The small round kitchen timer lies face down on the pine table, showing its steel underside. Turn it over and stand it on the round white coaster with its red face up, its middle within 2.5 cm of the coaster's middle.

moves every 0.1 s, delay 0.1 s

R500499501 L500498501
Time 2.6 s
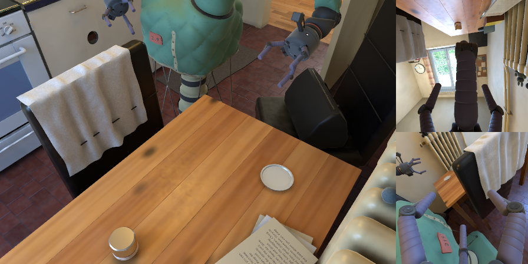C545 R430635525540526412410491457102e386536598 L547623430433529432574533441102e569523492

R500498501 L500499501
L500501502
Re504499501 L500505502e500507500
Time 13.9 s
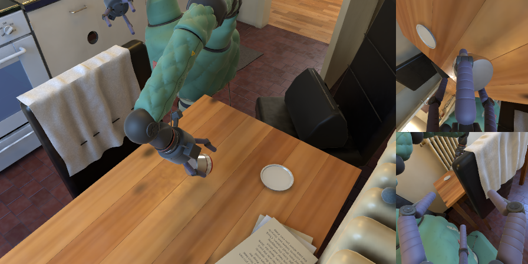C545 R430635525540526412410491457102e419537608 L498670394560575527431566469073e500588448

L512509515508512481500
L510510513507512481500
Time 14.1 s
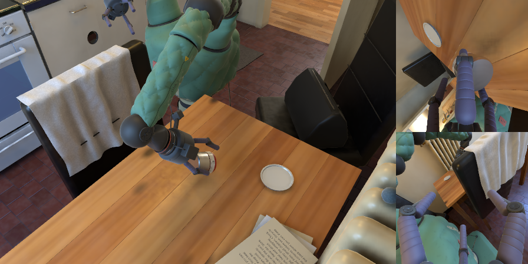C545 R430635525540526412410491457102e419537608 L500672396570566526438575477073e498591448

L508511510506512481500
L505512508505511482500
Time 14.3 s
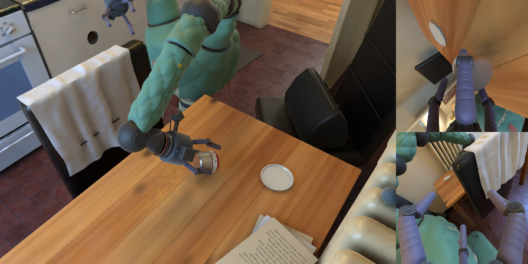C545 R430635525540526412410491457102e419537608 L502674398579557523445582484073e495594447

L503511506504509484500
L501508504502507488500
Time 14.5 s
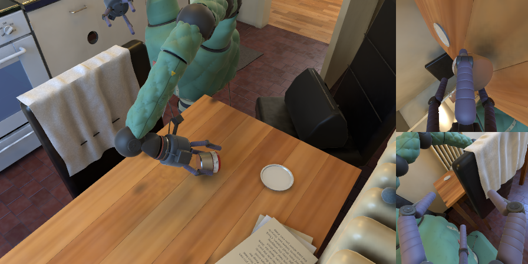C545 R430635525540526412410491457102e419537608 L503676399584550520452587489073e494596447

L501505502501505492500
L500502502
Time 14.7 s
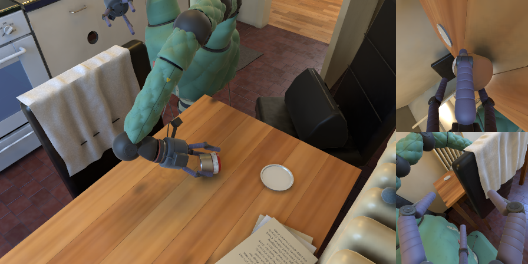C545 R430635525540526412410491457102e419537608 L503677399589543517457590492073e492600447

L500500501501501498500
hold
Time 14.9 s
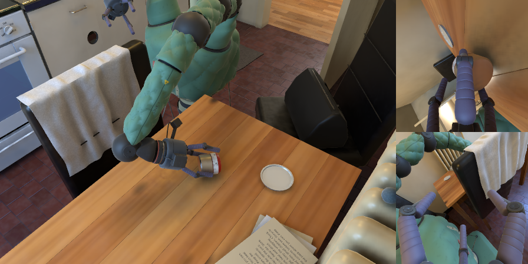C545 R430635525540526412410491457102e419537608 L503678399590541516460591493073e491602447

hold
hold
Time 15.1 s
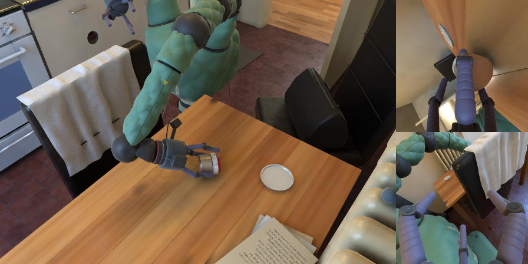C545 R430635525540526412410491457102e419537608 L503678399590541516460591493073e491602447

L501499501500500500519
L501498501
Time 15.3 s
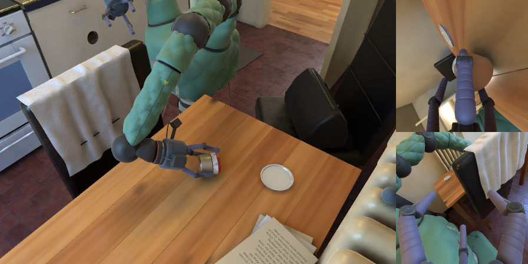C545 R430635525540526412410491457102e419537608 L503678399590541516460591493073e491602447

hold
L501498501500500501500
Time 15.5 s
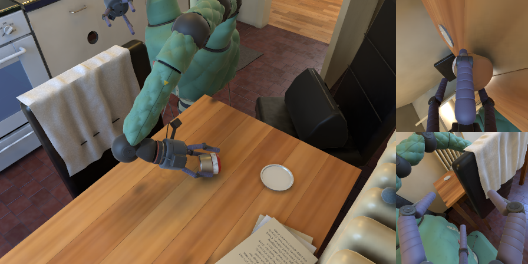C545 R430635525540526412410491457102e419537608 L503678399590541516460591493073e491602447

L501498502499500504500
L502498502498500508500
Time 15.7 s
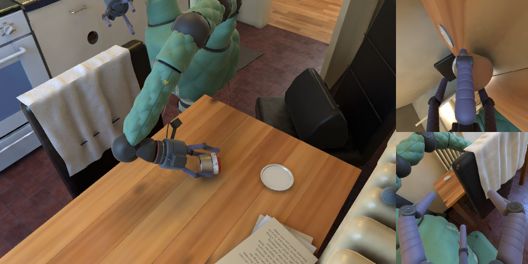C545 R430635525540526412410491457102e419537608 L503678399589542516458591493074e491601447

L503499502497500513500
L503499501496500518500
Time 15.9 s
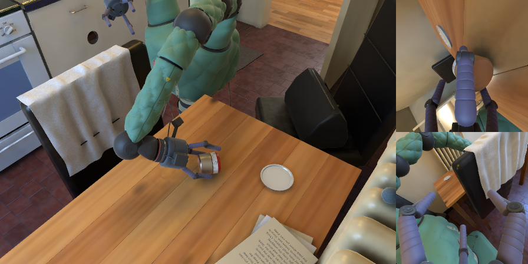C545 R430635525540526412410491457102e419537608 L503678399586548515453588492092e493597447

L503499501496500521500
L503499501496500522500
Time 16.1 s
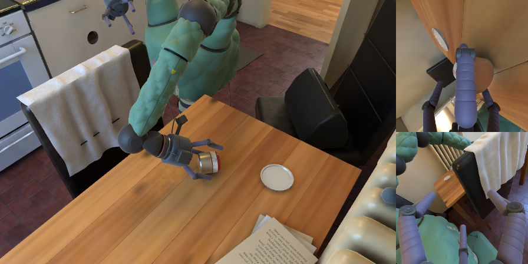C545 R430635525540526412410491457102e419537608 L504678399580559514442581490092e497590448

L502500502496500521500
L502500502496499521500
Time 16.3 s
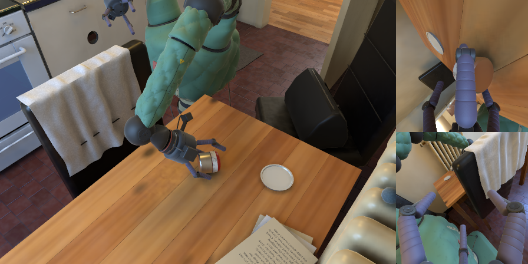C545 R430635525540526412410491457102e419537608 L504678400572569512432573488092e502584450

L502500502496499521500
L502501501496500522500
